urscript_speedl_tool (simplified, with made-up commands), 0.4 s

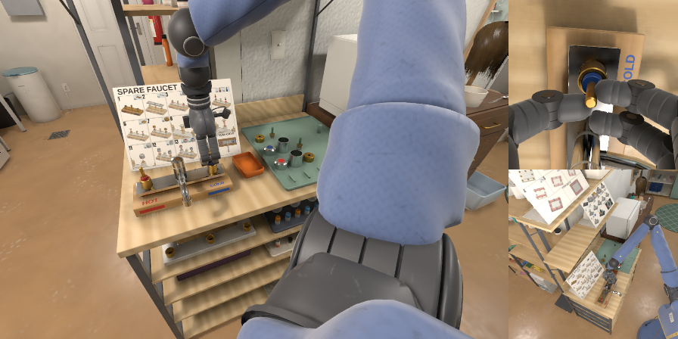R -148 411 587, 0 100 0, 39 0 -92, 0, tips 0 -13 158, 15 10 160, -15 7 159. Base. Head -56 37. Camera 520, 0 61 79, 100 0 0

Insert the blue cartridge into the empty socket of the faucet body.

speedl(in_tool([0.002, 0.001, -0.002, 0.00, 0.00, 0.00]), a=5)
rq_move(251)
set_thumb([0.000, -0.011, 0.004])
set_index([0.000, 0.012, 0.002])
set_middle([0.000, 0.008, 0.000])
set_base([0.000, 0.000, 0.000])
set_head([0.00, 0.00])
